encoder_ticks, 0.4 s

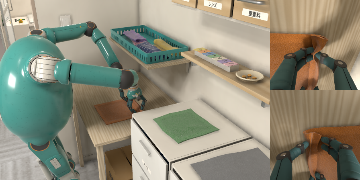R joints 79 33 -86 84 70 -67 -108, 504 -56 29, 18 3 -98, -98 1 -18, 34, tips 0 -26 145, 12 25 147, -12 25 147. L joints 99 35 -119 92 -112 40 93, 517 98 25, 34 -3 -94, 94 0 34, 3, tips 0 9 143, 12 -10 145, -12 -11 145. Torso joints 485. Base. Camera -68 -1414 868, 34 83 -43, 92 -39 -3
2952,2427,1074,3000,2841,1291,821,34,0,-26,145,12,25,147,-12,25,147,3172,2450,692,3095,777,2508,3105,3,0,9,143,12,-10,145,-12,-11,145,485,0,0,2048

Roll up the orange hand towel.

2953,2423,1081,2985,2874,1277,797,45,0,-32,145,12,32,147,-12,31,147,3172,2450,692,3095,776,2508,3105,0,0,-1,138,12,-2,142,-12,-3,142,485,0,0,2048
